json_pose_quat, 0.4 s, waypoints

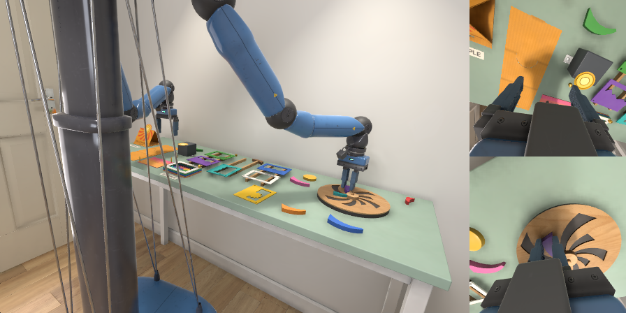R 425 -633 35, 0 0 -100, -36 -93 0, 20. L 504 251 114, 0 0 -100, 0 -100 0, 94. Base. Camera -563 -552 379, 89 35 -28, 38 -92 6
{"right": {"position": [0.425, -0.633, 0.035], "rotation": [0.001, -0.983, 0.182, 0.000], "gripper": 0.020}, "left": {"position": [0.504, 0.251, 0.114], "rotation": [0.000, -1.000, 0.000, 0.000], "gripper": 0.094}, "base": [0.000, 0.000, 0.000]}

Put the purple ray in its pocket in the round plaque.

{"right": {"position": [0.425, -0.632, 0.031], "gripper": 0.017}}
